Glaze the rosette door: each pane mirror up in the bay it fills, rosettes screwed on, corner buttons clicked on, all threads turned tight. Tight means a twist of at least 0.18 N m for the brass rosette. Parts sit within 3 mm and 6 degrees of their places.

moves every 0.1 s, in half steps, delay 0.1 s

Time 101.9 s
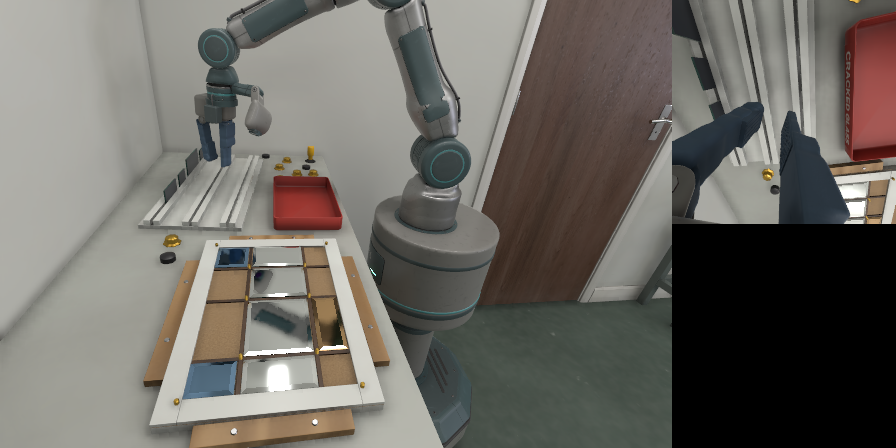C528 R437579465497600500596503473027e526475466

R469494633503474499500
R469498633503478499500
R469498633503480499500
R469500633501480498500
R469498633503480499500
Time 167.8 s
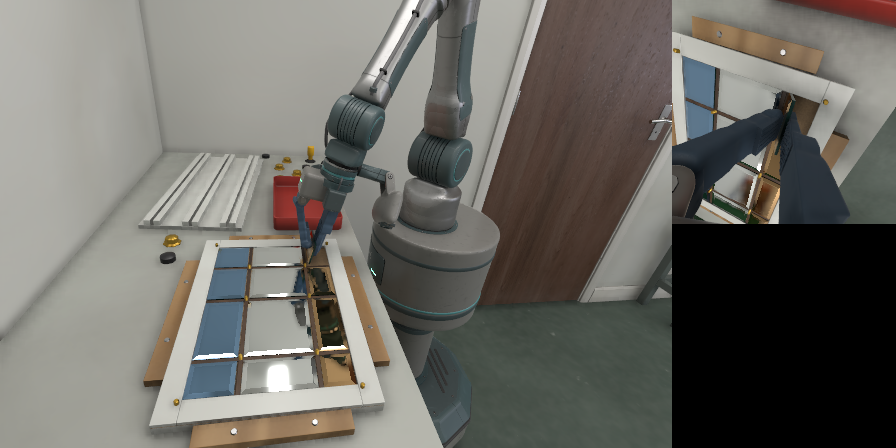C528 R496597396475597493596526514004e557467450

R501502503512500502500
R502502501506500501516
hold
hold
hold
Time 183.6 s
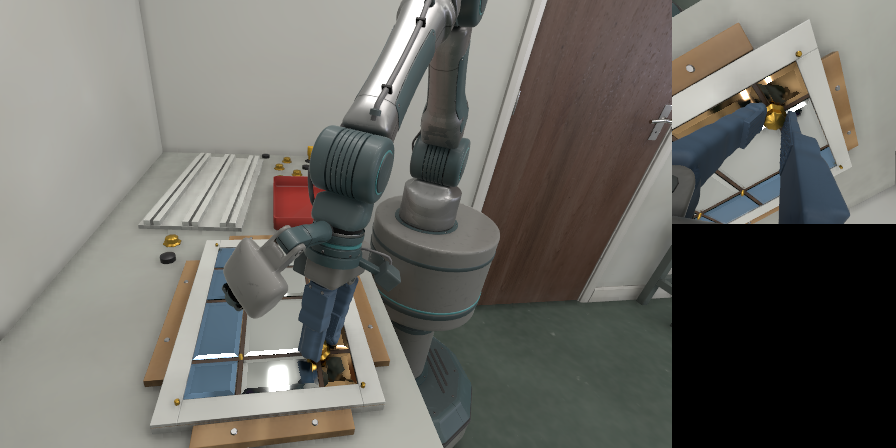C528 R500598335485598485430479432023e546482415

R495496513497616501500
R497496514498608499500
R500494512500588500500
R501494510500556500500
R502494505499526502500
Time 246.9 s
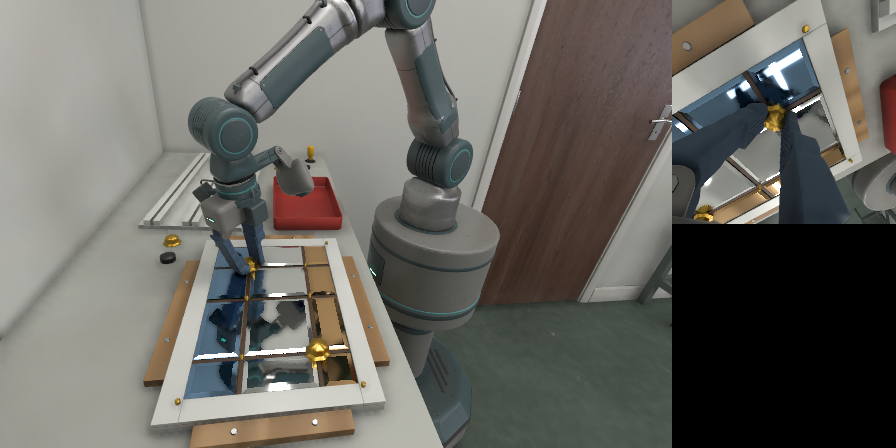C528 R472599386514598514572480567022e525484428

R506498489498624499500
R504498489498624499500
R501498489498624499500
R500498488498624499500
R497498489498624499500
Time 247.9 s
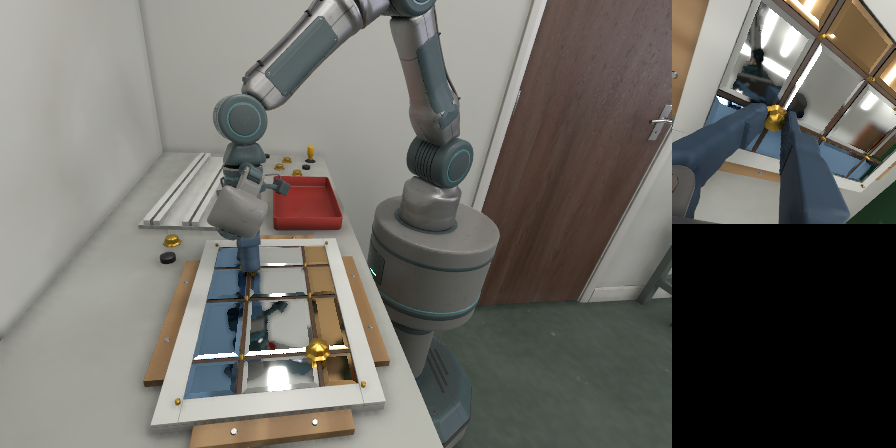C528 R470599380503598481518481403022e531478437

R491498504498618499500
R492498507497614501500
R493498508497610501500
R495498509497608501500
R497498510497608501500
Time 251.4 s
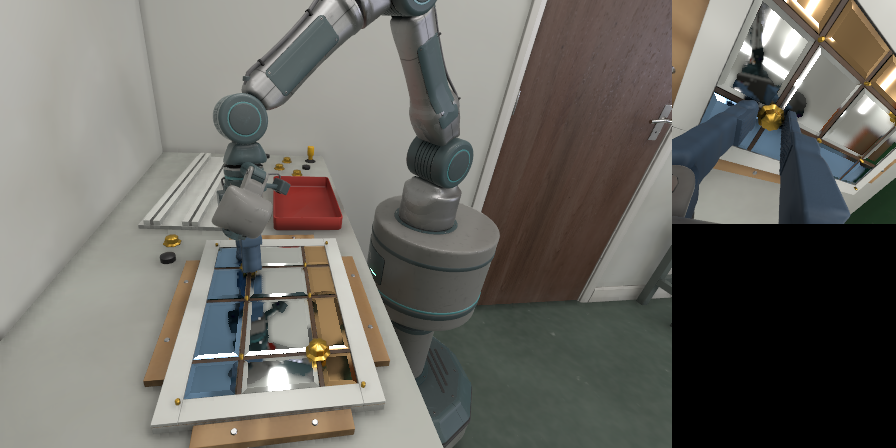C528 R472598380511598484560481422033e528480435

R509498516501376498500
R507498520500376500500
R505498521500376500500
R500498521502376501500
R495498518502378501500
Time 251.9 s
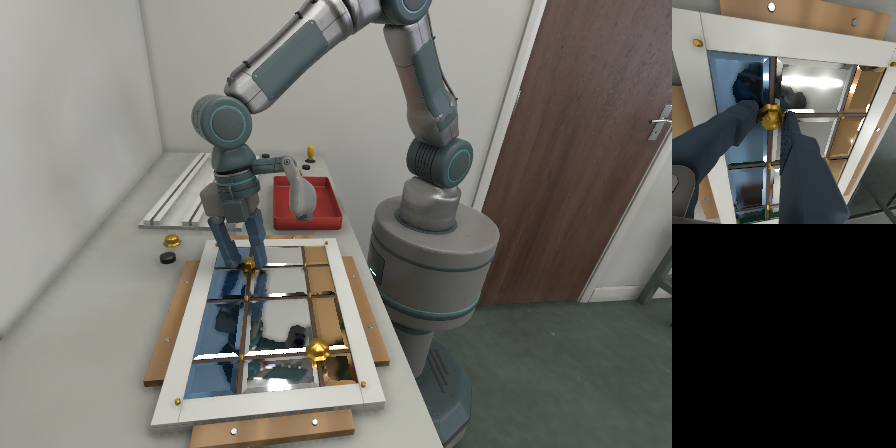C528 R474598384519598503597480516033e525484430

R491498516502378501500
R491498513502384501500
R490498506500404500500
R492498502500434500467
R495500502502466501500
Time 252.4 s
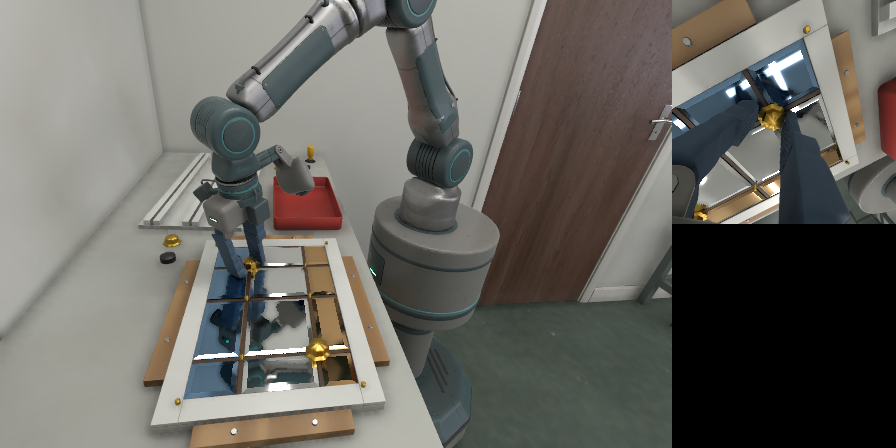C528 R471599386509598517544480588033e527484428

hold
hold
hold
hold
hold
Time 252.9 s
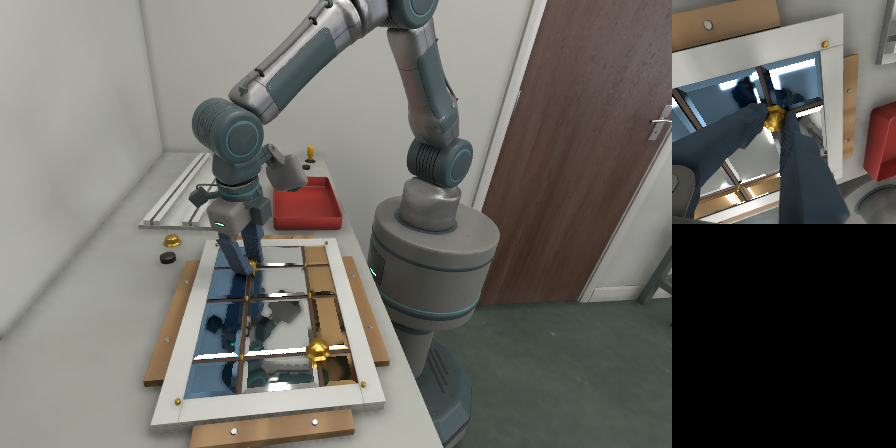C528 R471599386507598519535480591022e527484427

hold
R504498500498524499500
R507498499498552499500
R509498496498584499500
R510498494500606500500
R509498491500620500500
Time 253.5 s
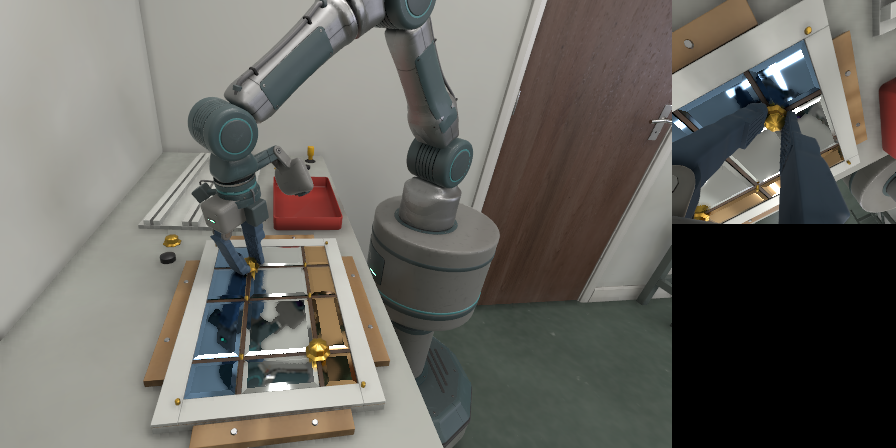C528 R472599386514598514569480570022e525485428

R508498489500622500500
R505498487498622499500
R502498488498622499500
R500498488498622499500
R497498489500622500500
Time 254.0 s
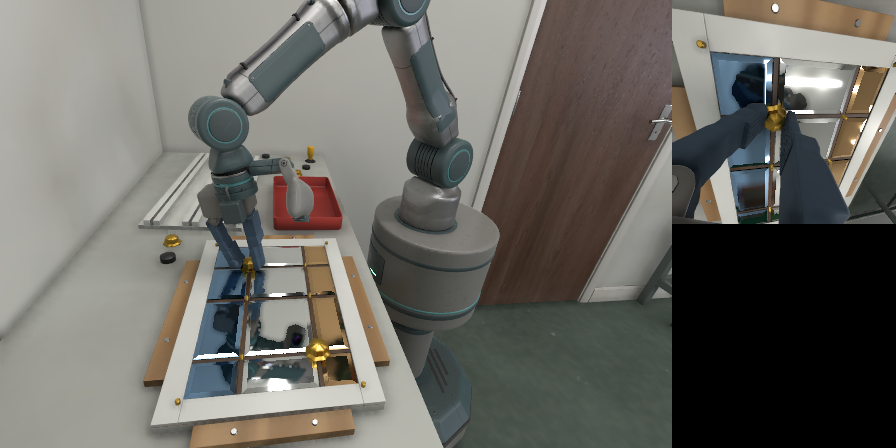C528 R472599382519598495594480474022e525482433

R494498490500622500500
R493498492498620499500
R492498493498608499500
R493498496498594499500
R494498499498578499500
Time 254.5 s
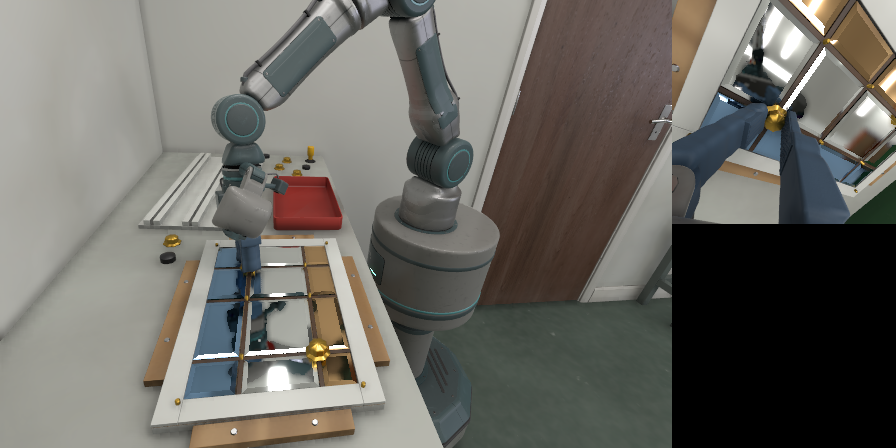C528 R470599380506598481529481406022e530479437

R496498500498566499500
R496498500497560501500
R496498500499560502500
R496498503499560502500
R496498503498560499500
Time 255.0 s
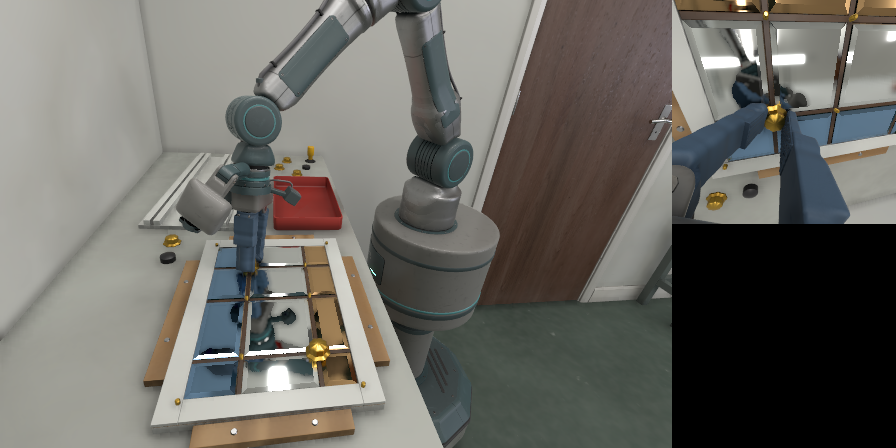C528 R468599380494598481473481406022e533477437

R496498503498558499500
R496498503497558501500
R496498503499560502500
R498498504499558502500
R502498501500500500500
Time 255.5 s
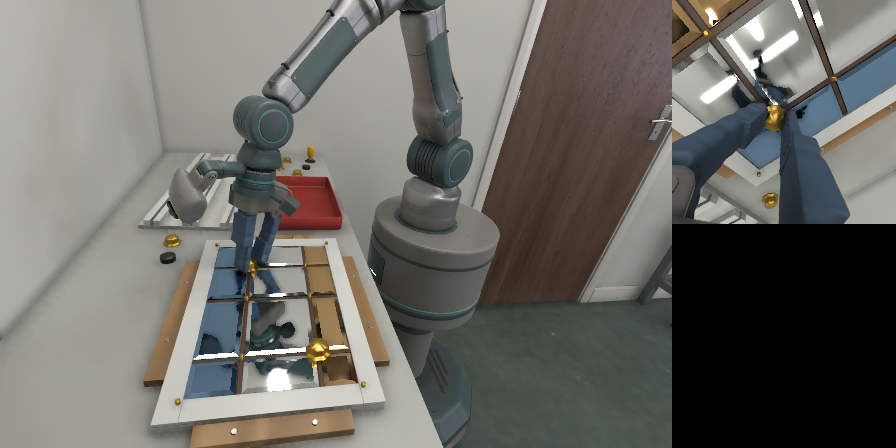C528 R467599381486598486430480432022e535476436

hold
hold
hold
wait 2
R501498503500506500500
R501498503499512502500
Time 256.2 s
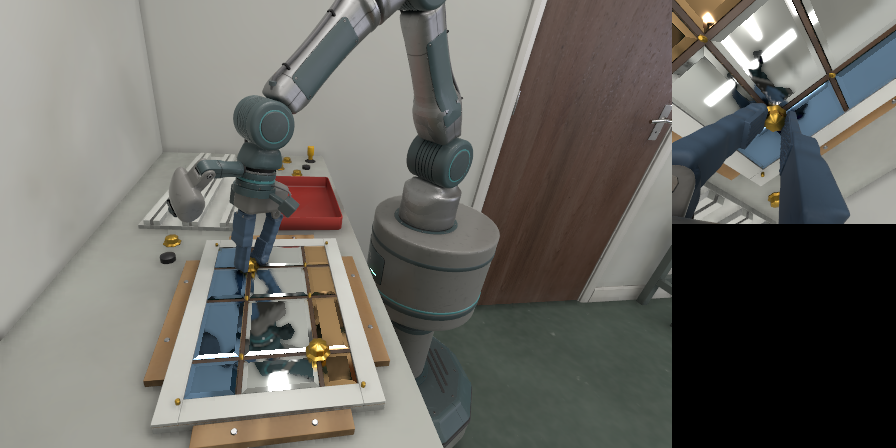C528 R467599381487598486433481428022e535476437

R501498503499512502500
hold
hold
R502498501500502500511
hold
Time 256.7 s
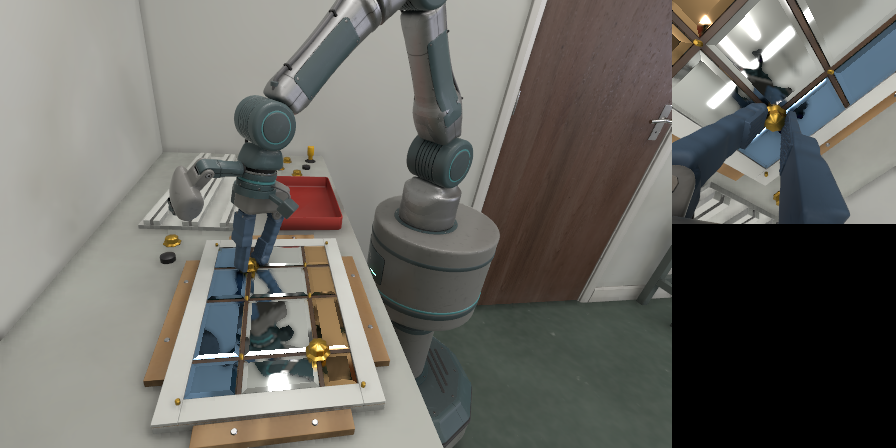C528 R467599381486598487429481432022e535476437

R502496501
hold
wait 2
R501496503
R501484503
R499468506500498500504
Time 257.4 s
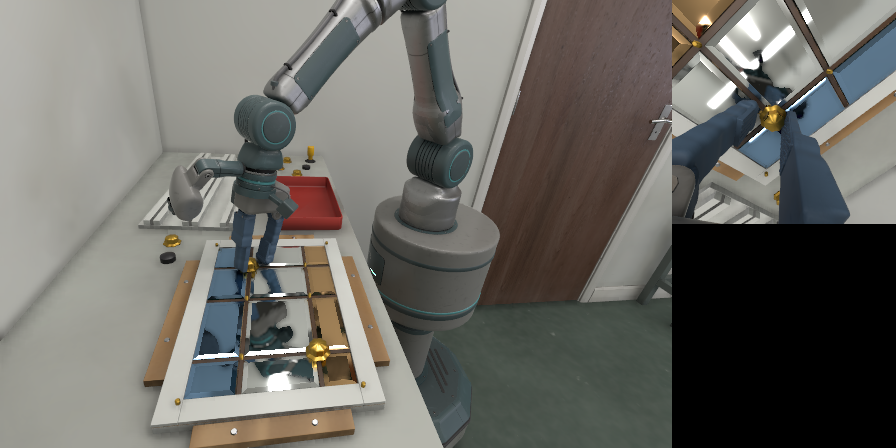C528 R467599381486598487429481433033e535476437

R495452529499496502500
R494448561499492502508
R495448597497488501500
R494452620500484500500
R494468633500486500500
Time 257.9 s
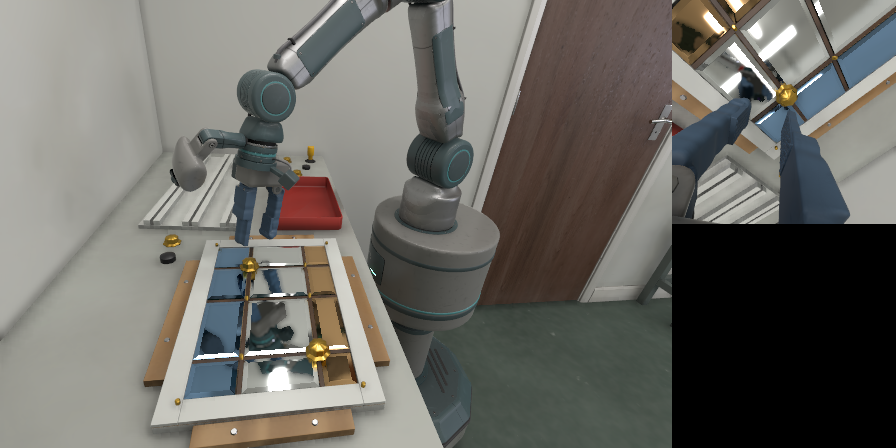C528 R466588395486598485433479428042e543470449

R493484638500488500500
R493496642500492500500
R492498641502492501500
R492498641502492501500
R492500641502492501500
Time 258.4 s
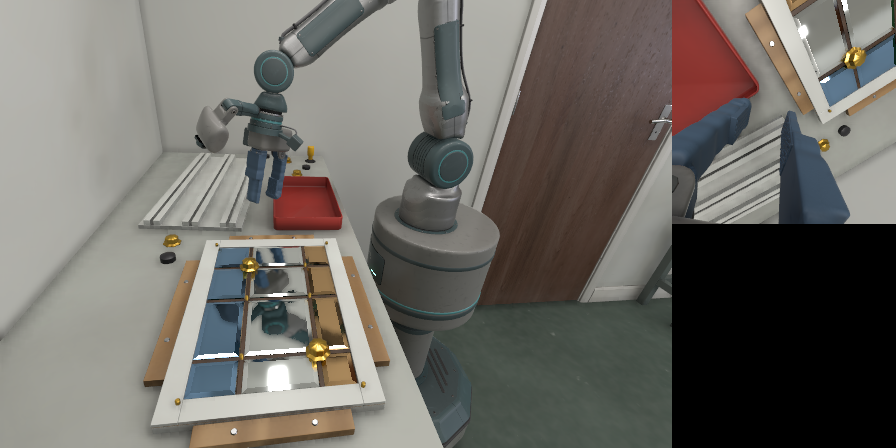C528 R464584425487598482440478423042e548467459

R493500642502492501500
R493500642503492499500
R493500642503490499500
R492500641503492499500
R492500641502492501500
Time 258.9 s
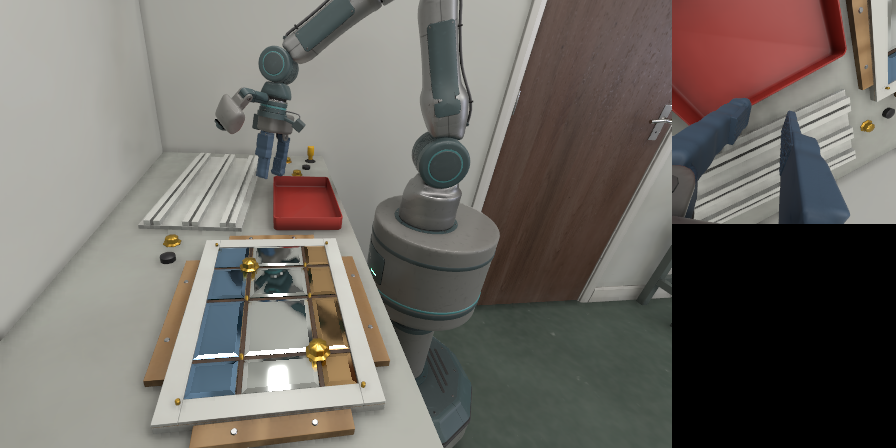C528 R462585463488597481447478418042e547467470

R493498642502492501500
R493500642502490501500
R492502641503490499500
R493514639503490499500
R493526635503488499500
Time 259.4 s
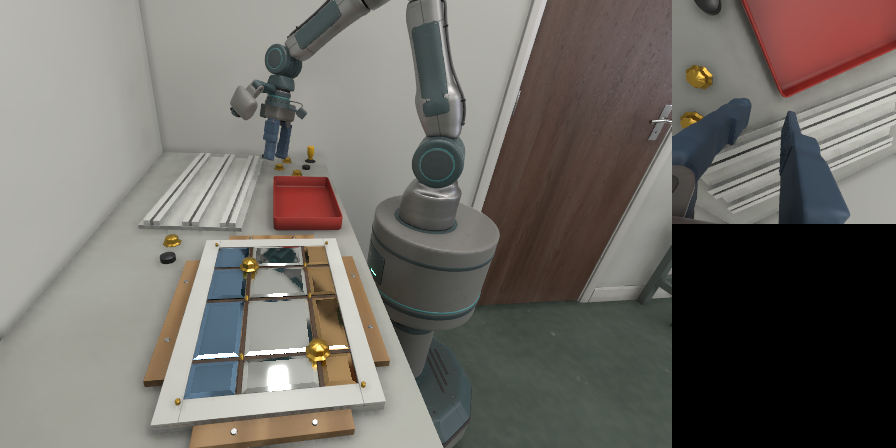C528 R460585498489597479454477415042e540471482

R495538622502486501500
R494544604502486501500
R496544566
R499536531503496499500
R501520507
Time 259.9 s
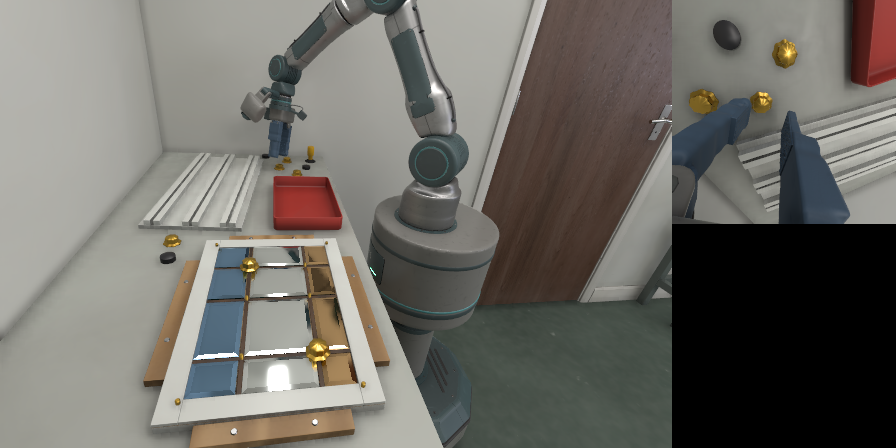C528 R459594523491597478462476411042e531477494

hold
R502500501502500501500
hold
hold
hold
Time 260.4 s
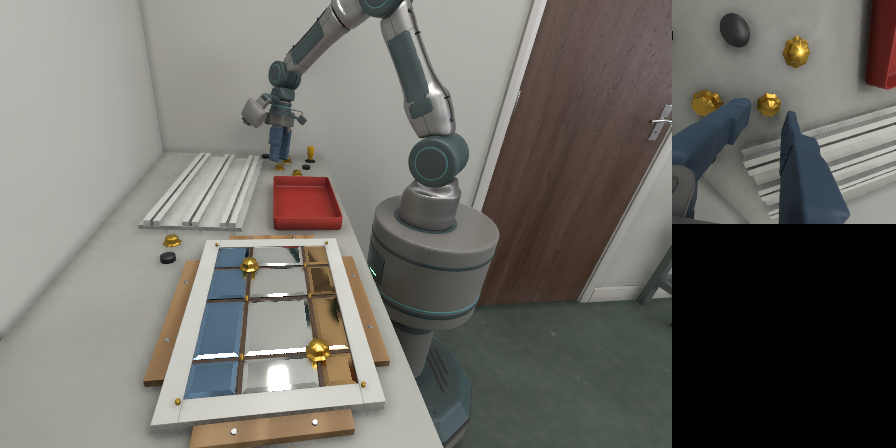C528 R459597524491597479462477410042e530478495

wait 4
R503500499500510500496
R504502500500522500489
R506510501500538500500
R508518502502546501500
R506524501502536501500
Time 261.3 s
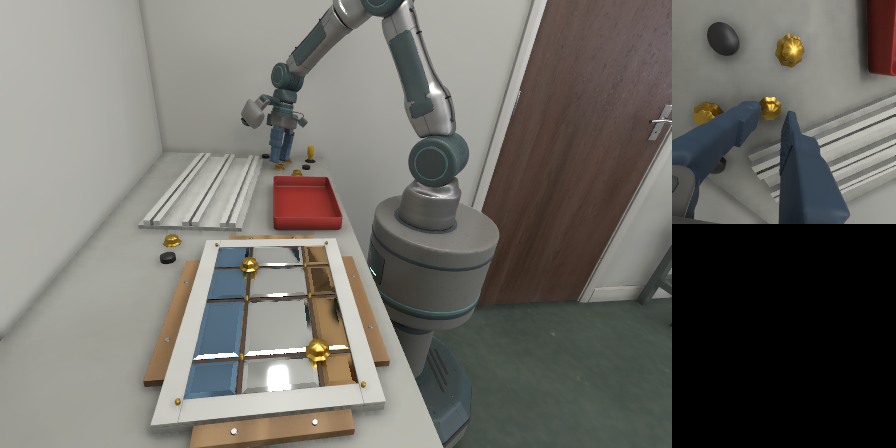C528 R459598524488597481447477418031e531478495

R504520500
R502514501500504500500
R502508501500500500489
hold
hold
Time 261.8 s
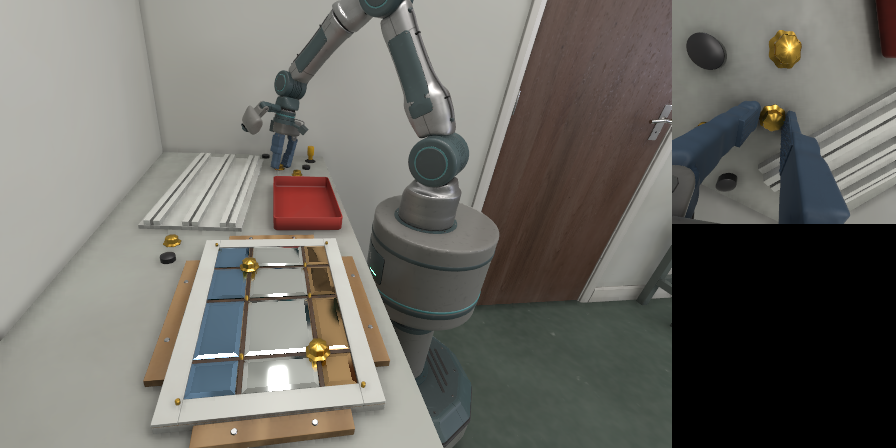C528 R460603525486597483438477425023e530478496

hold
R501494498
R502482496500500500496
R503468495500498500500
R506448476500486500500
R507434454500472500500
